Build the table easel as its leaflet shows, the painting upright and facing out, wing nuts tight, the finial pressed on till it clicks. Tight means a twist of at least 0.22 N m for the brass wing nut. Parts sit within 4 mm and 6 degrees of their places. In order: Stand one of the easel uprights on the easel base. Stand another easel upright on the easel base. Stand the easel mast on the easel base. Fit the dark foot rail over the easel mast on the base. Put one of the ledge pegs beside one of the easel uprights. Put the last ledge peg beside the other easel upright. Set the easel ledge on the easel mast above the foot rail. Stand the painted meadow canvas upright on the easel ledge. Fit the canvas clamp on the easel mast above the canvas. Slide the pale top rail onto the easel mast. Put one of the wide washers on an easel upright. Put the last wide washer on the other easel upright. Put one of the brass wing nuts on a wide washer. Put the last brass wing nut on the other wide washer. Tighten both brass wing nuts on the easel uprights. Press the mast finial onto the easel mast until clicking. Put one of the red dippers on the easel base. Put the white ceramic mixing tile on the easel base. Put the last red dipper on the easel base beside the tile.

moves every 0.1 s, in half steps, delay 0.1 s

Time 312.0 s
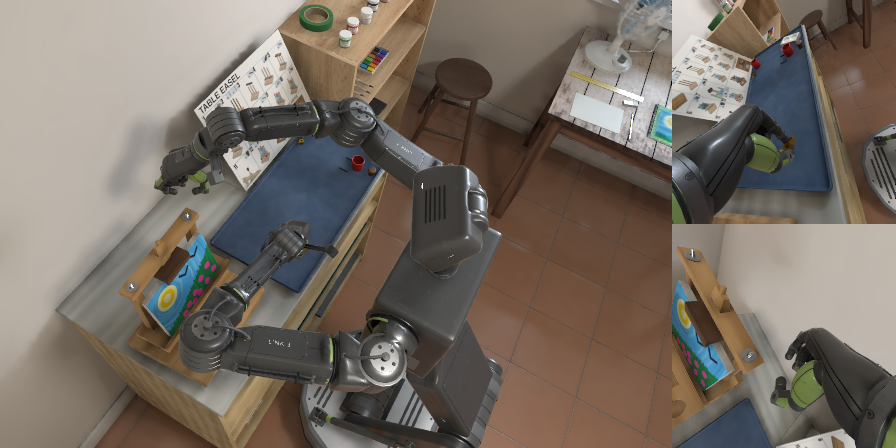C557 R434738418501600499400501491017t517524607i517570608m506544574r490540566l479539560e525709451 L497789412502600498491498400003t515466624i516442626m507455562r490457556l478458551e460722323

R497522541 L443430451496464499500
R499514526 L443434451496464501500
R502506512 L441434449496464501500
R503500504 L441434449496464503500
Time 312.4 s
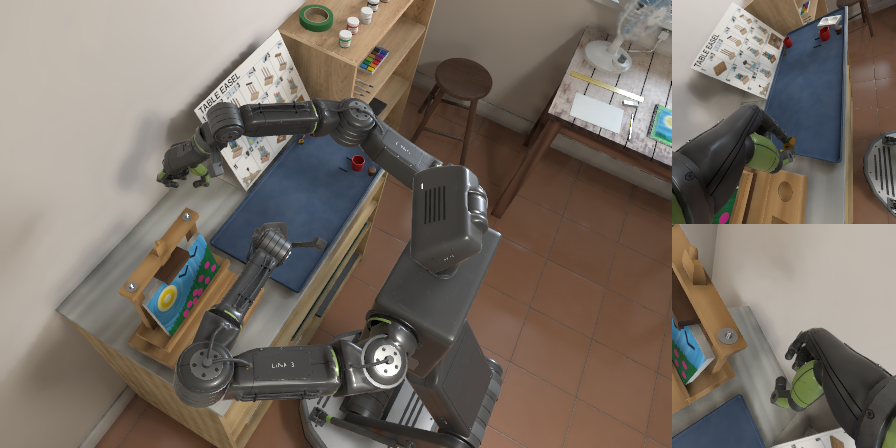C557 R433741425500600500400500492017t517524607i517570608m506544574r490540566l479539560e526712455 L483774400504600496519496402003t515466624i516442626m507455562r490457556l478458551e464715306

L441436451498466502500e522476441
L439438452498466502500e525476444
L437440452498464502500
L439440452498464502500
